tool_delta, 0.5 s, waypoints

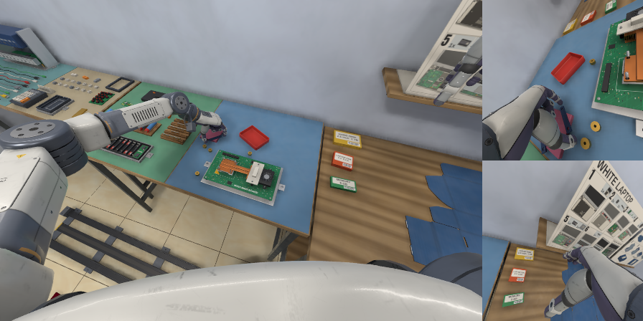R 416 197 325, 0 100 0, 73 0 68, 96, tips 15 -12 123, 21 106 124, 4 106 125, -13 107 122, -28 104 102. L -109 543 519, 2 100 2, -90 3 -43, 47, tips 15 -4 124, 15 -88 126, 6 -43 68, -10 -41 60, -21 -39 54. Base. Head -5 54. Camera 563, 0 81 59, 100 0 0

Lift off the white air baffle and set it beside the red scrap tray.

L500500485500500500499t500499500i500500500m500499505r500502505l500500503 B500500500
